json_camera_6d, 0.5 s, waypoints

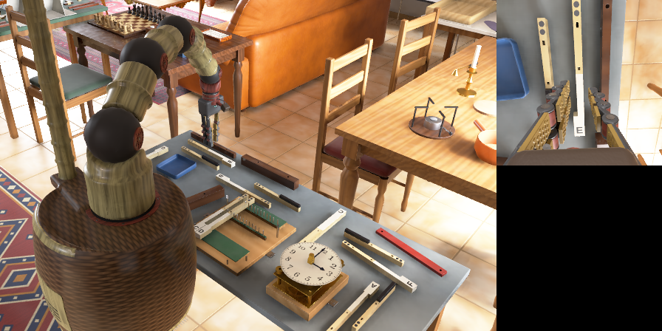R -143 -106 2027, -1 84 54, 67 -40 63, 28. Base. Camera 1095, 2 -84 -54
{"arm": {"position": [-0.143, -0.106, 2.027], "rotation": [-0.743, -0.373, 0.556, 0.669, -0.397, 0.628], "gripper": 0.028}, "base": [0.000, 0.000, 0.000]}

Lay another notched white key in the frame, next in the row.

{"arm": {"position": [-0.143, -0.064, 2.055], "rotation": [-0.742, -0.374, 0.557, 0.670, -0.396, 0.627], "gripper": 0.028}, "base": [0.000, 0.000, 0.000]}
